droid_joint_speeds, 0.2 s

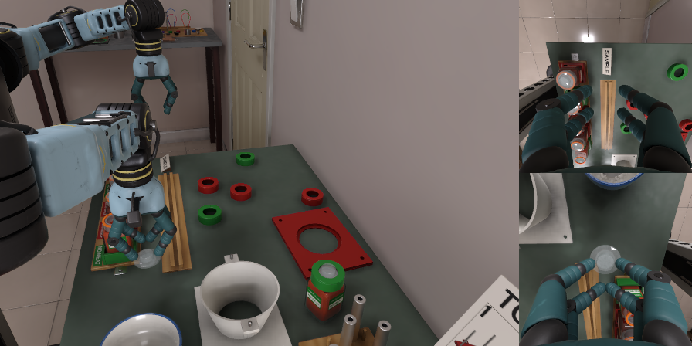R joints 110 51 -114 134 93 -76 -100, 338 -148 96, 0 0 -100, -100 0 0, 26, tips 19 -21 131, 19 21 131, -19 7 127, -19 -7 127. L joints 87 73 -73 126 -82 102 54, 374 269 189, 0 0 -100, 100 0 0, 34, tips 19 25 131, 19 -25 131, -19 -25 131, -19 25 131. Torso joints 649. Base. Camera 396 -683 538, 22 83 -51, 97 -25 2

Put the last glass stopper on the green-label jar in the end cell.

[0.09, -0.63, 0.31, 0.02, 0.29, 0.01, 0.64, 0.90, 0.000, 0.000, 0.000, 0.000, 0.000, 0.000, 0.000, 0.000, 0.000, 0.000, 0.000, 0.000, 0.00, 0.00, 0.00, 0.00, 0.00, 0.00, 0.00, 0.69, 0.000, 0.000, 0.000, 0.000, 0.000, 0.000, 0.000, 0.000, 0.000, 0.000, 0.000, 0.000, 0.000, 0.000, 0.000, 0.00]
